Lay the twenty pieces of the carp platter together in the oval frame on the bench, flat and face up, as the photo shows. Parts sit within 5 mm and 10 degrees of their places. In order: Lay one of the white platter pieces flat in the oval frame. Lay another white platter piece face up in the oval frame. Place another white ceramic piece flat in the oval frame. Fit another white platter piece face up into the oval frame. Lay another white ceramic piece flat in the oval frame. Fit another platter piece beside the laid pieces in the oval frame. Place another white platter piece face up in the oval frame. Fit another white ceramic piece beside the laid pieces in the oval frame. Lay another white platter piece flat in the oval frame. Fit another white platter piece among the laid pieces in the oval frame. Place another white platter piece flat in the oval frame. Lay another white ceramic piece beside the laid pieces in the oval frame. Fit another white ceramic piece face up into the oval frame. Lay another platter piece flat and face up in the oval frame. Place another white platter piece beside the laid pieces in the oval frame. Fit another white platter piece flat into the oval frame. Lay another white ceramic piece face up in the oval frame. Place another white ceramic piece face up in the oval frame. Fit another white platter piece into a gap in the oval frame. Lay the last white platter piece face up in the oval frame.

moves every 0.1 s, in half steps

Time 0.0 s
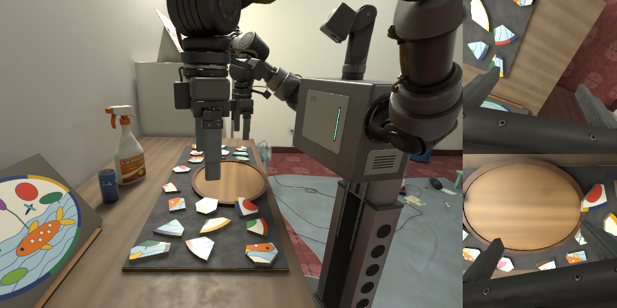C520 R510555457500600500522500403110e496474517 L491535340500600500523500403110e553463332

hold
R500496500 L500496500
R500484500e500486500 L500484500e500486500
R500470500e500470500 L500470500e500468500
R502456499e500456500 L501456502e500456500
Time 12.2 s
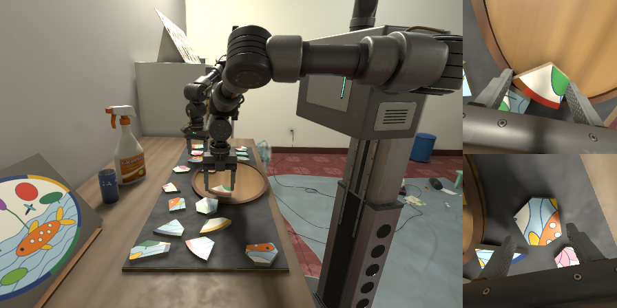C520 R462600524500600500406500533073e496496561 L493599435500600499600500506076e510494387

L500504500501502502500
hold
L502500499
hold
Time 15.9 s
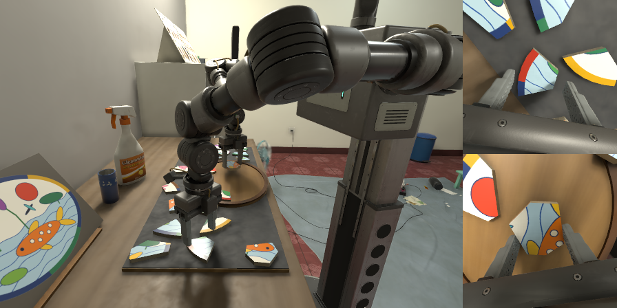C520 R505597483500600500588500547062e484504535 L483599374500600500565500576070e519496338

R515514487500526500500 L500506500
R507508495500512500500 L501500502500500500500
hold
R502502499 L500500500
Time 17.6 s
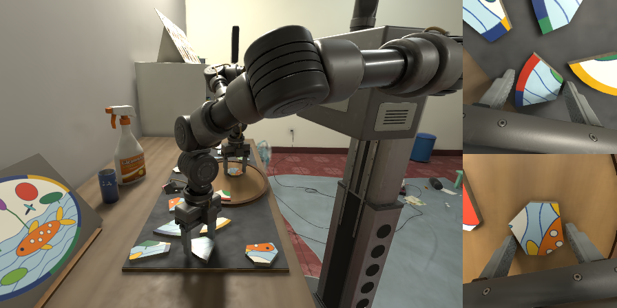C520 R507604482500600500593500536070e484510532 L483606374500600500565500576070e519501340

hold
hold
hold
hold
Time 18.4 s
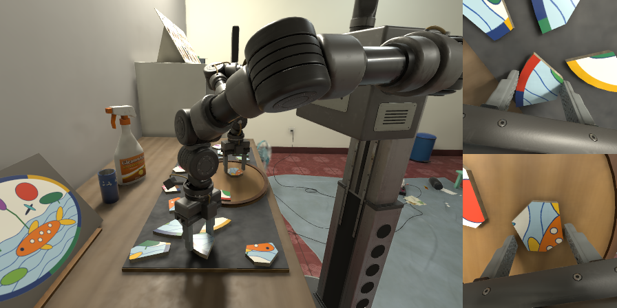C520 R506601482500600500593500537069e484508533 L483603374500600500564500577060e519499339

R478464542500482500511 L514454531500480500500e496468505
R461474570500470500500 L524466554500468500500
R446488598500458500500 L533482577500456500500
R437496613500452500500 L536494589500450500500
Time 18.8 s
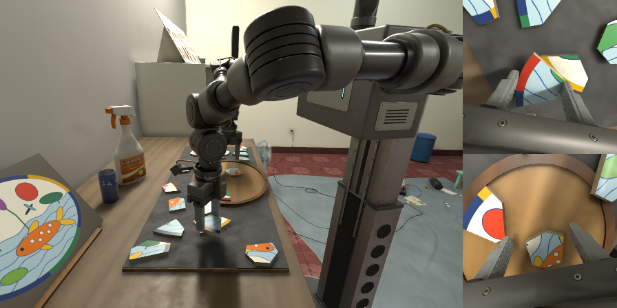C520 R498596497500600500582500558080e490502549 L488596386500600500543500590060e518495341

R430500621500448500500e565478610 L540498594500446500500
R430500621500448500500 L541500593500444500500
R431500619500446500500 L543502592500444500500
R433498618501446502500 L540502591500444500500
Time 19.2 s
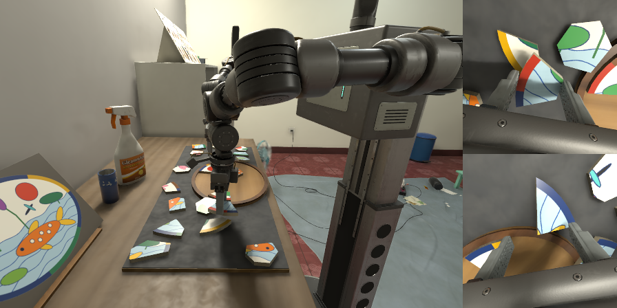C520 R485596519501600499560500580080e503499570 L495596403499600500510500599060e514500352

R431500619501446502500 L541500593502444499500e483514567
R429500623501446502500 L540500594502444499500e482500580
R430500621500446500500 L539502589499446498500e486500582
R431500619501446502500 L538506588499446498500e490510584
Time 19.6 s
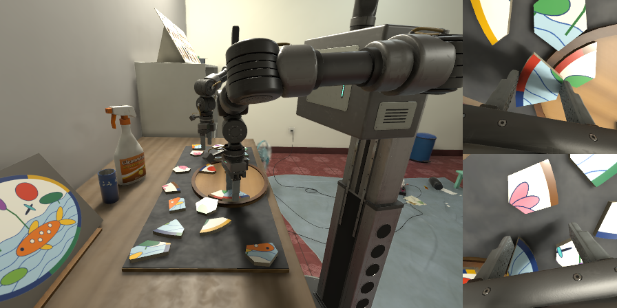C520 R469596547501600499522500598080e511497578 L504596424500600500468500595060e510501367

R432502617501448502500 L535510576500452500500e493506575
R434506613501450502500 L526514555501464502500e496500558
R442510595501456502500 L515514533500478500500
R455514572501464502500 L506510515502490499500
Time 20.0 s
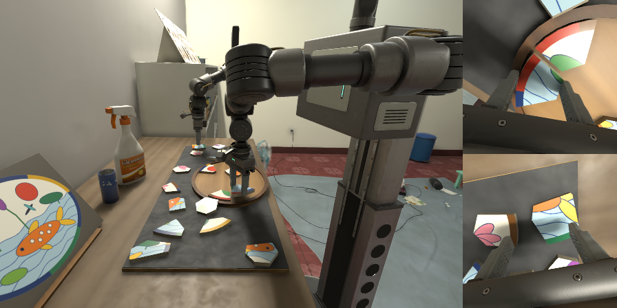C520 R457598569500600499490501599080e511497577 L509599434500600499447501585060e510502380

R472516544503478501500 L502508503
R485512517503490501500
R497508502 L502500499500500500500
R502504499500498500500 L502500499
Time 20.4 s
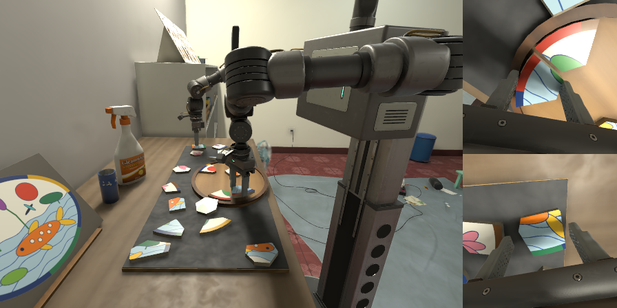C520 R454600572500600500483500598080e508499574 L509600434500600500447500585060e510504380

hold
hold
hold
hold
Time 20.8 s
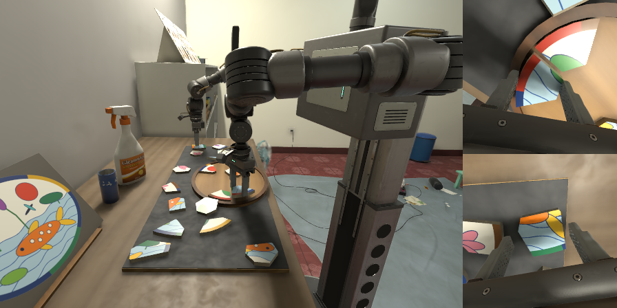C520 R454600572500600500482500598080e508499574 L509600434500600500447500585060e510504380

hold
hold
R502498499
hold
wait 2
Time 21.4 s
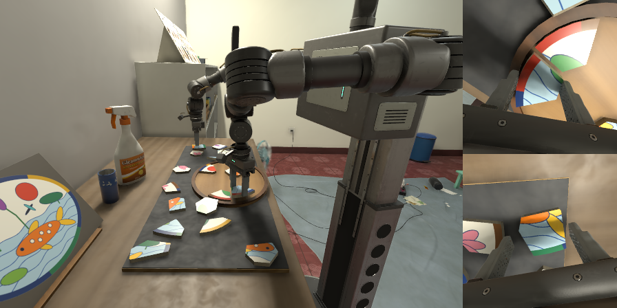C520 R454600572500600500482500598080e508499574 L509600434500600500447500585060e510504380

R500510500 L499502498
R500520500 L498506497
R499526498 L498516497
R499524498 L499520498
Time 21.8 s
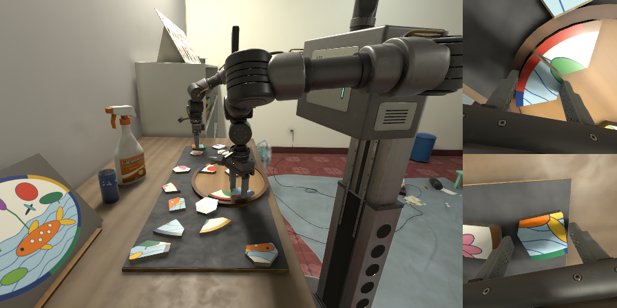C520 R454604572500600500482500598080e507501573 L509602434501600500447500585060e510505380

R500518500 L499518498
R500510500500500500483 L499510498499500503510
L499506498500500500507
L502502499500500500500
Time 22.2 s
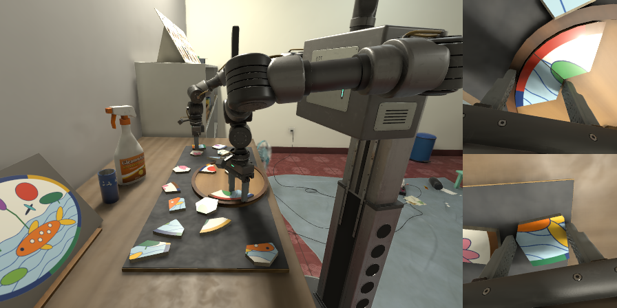C520 R454606572500600500482500598072e506503572 L508604434500600500447500585068e510507380

hold
R502498499 L502498499
R502488499 L500490500
R503474498500500500491 L499480498
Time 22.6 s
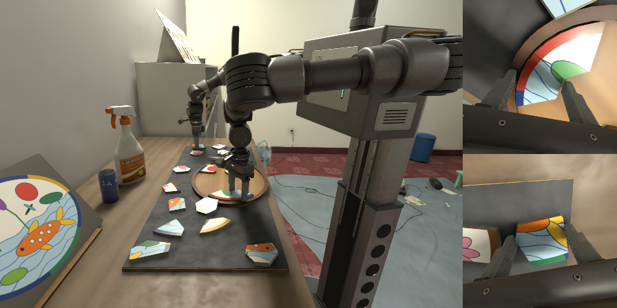C520 R454605572500600500482500598069e506502572 L508603434500600500447500585067e510506380

R509458489 L495468496500496500500
R519452475 L490462492500488500515
R540460449500498500500 L479468487500478500500
R561474422500494500500 L469482480500468500500
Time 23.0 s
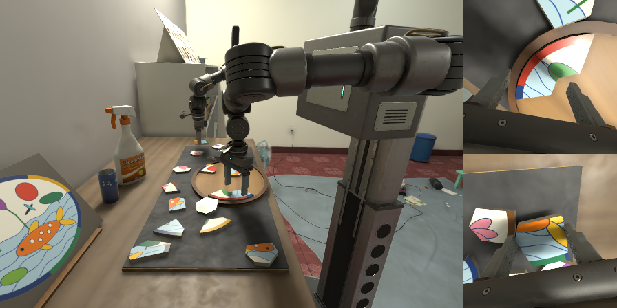C520 R460597565500600500481500598069e511497577 L506597432500600500438500579082e510502378

R576488402500492500500 L459492475500458500500
R584496392500492500500 L454496471500454500500
R589500389499494498500e502496503 L454500471500454500500
R589500386499494498500 L452500472500452500500
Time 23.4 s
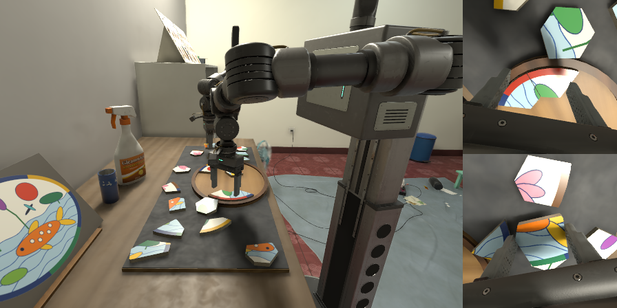C520 R477595544499600501476499597069e515496581 L496596427500600500417500555082e510502374

R588500384499492498500 L452500472500452500500
R589502386499492498500 L454502471501452502500
R589500386499492498500e448506453 L456504472501454502500
R589500389499494498500e436508435 L458506473500458500500e499496498
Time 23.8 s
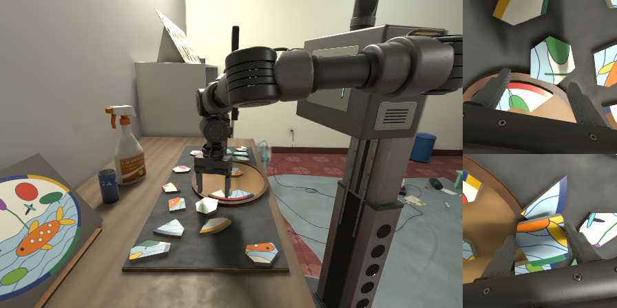C520 R494596521499600500471499596069e508497574 L487596421500600500403500525082e510504370

R589500386499494498500e425512411 L465508478500466500500e498486504
R588502387499492498500e417518389 L475506485498476501500e501490504
R585504391499492498500e418524365 L488508493e502500503
R583508398499494498500e425530350 L496506498500496500500e502502503
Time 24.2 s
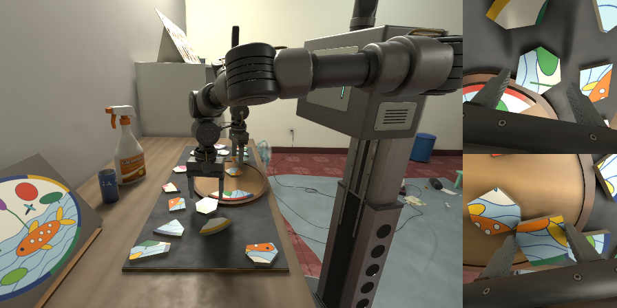C520 R512596499500600500466500594069e492501553 L482598419500600500401500511082e510503371

R563512418500496500500
R544514444500496500500
R526512470
R510510490
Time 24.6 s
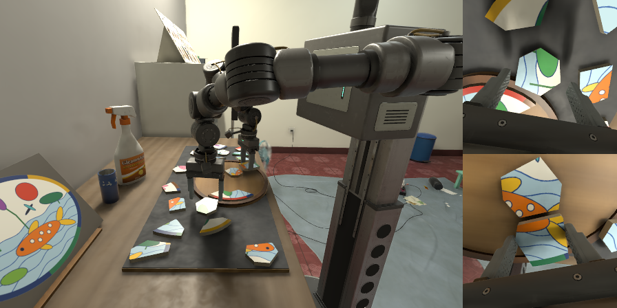C520 R519599488500600500464500593069e484506531 L482598418500600500401500510082e510503371

L499500503
hold
R500500500
hold
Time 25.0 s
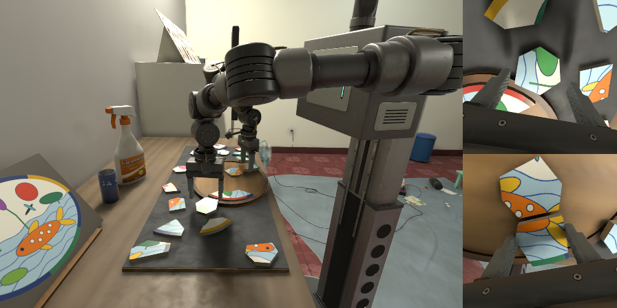C520 R520599488500600500464500593069e484507531 L482598419500600500401500511082e510503371

hold
L500500500504500499500
R500500500 L500502500509500496500
R500502500 L500506500520498491500
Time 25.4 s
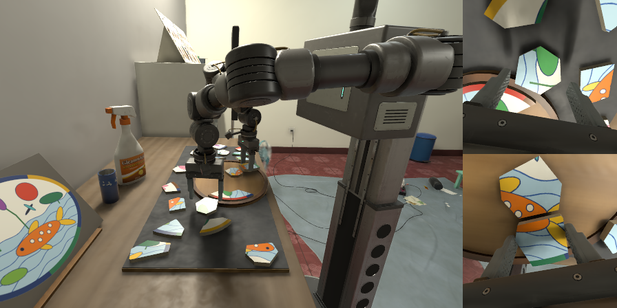C520 R520600488500600500464500593069e484507531 L482599419502600504401502511082e510503370

R499502498 L499508498528498488500
R499502498502502499500 L501506497527500489500
L501504497517500493500
R500504500 L501506502509500496500
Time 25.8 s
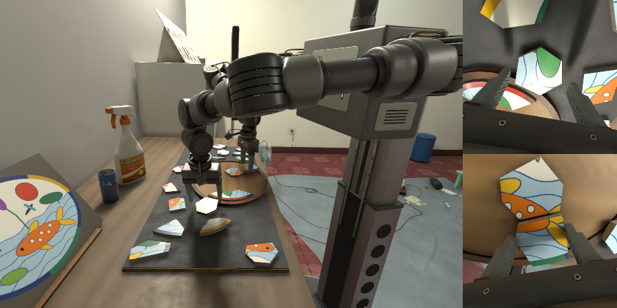C520 R519600488500600501465500594069e484507531 L482600418509598519401507511082e512507362

R501508502 L499510503
R498510501 L499516503
R496508498 L500520500
R496510498 L502516499
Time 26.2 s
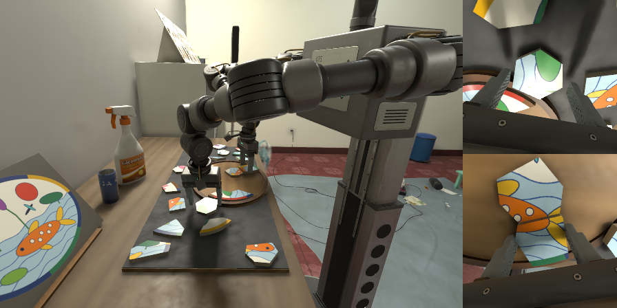C520 R519602488500600500465500594069e484509531 L482603419509597520401507511082e512509362

R499512498500500500510 L502510499500500500484
R500510500498500501507
hold
hold
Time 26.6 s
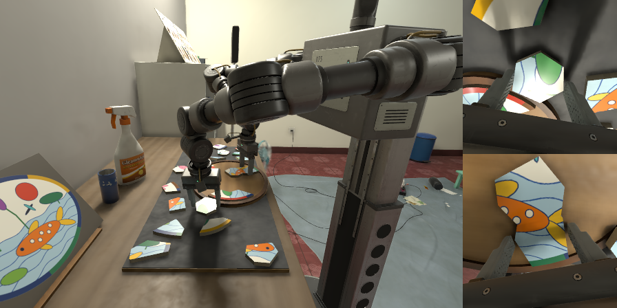C520 R519604488500600500465500594076e485511532 L482604419509597520401507511071e512510362

R502498499 L500498500498500501500
R502490499 L499490498492500503491
R501480502 L499480498487500506500
R497468509500508500500 L502466503486500507500
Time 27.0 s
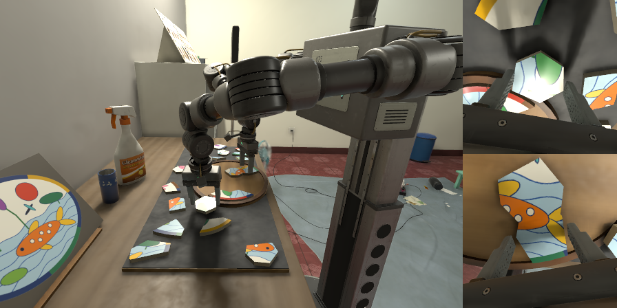C520 R519601488500600500465500594076e484509532 L482602418506599515401505510071e512508364

R493464522502518499500 L509460513485500506500
R482470544500538500500 L519466531485500506500
R474482568500558500500 L528480549485500506500
R468492587500572500500e553472624 L536492563486500507500
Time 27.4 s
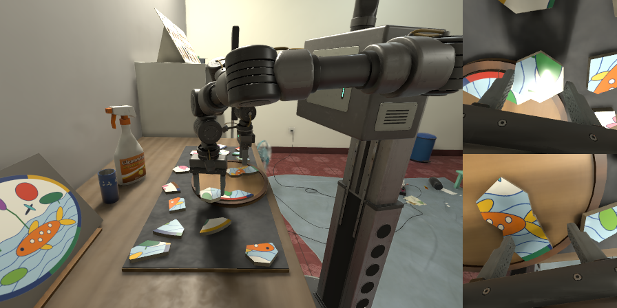C520 R516596496500600500489500599076e488503544 L485596423503600506401502510071e510503371

R463498595500580500500 L540496572487498506500
R462500596500582500500 L543498574492498503500
R462500596500584500500 L544500572e500504568
R460498595500584500500 L542504568e502504564
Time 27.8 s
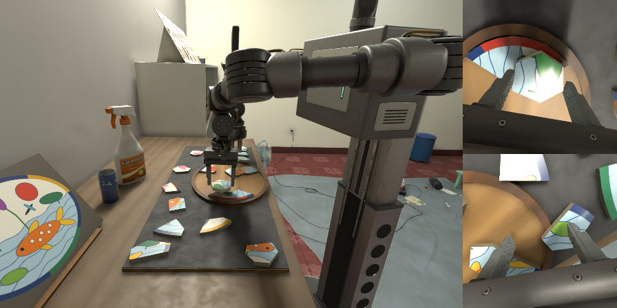C520 R507596518500600500551500586076e503499569 L495596440500600500400500509071e510504385

R462498596500584500500 L539510565
R460500595500582500500 L530512552
R462502596502582499500 L523516537
R464504592503580501500 L511512519500498500500
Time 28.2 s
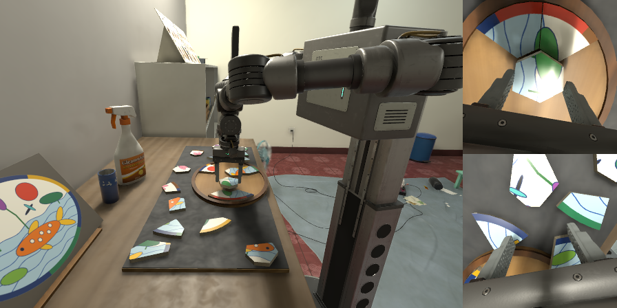C520 R499596538501600500590500544076e520498585 L501599450500600500400500509071e511506394

R465508584501576502500 L505510507
R471514568501560502500e533500521
R481516547500540500500e516498509
R488514525500522500500
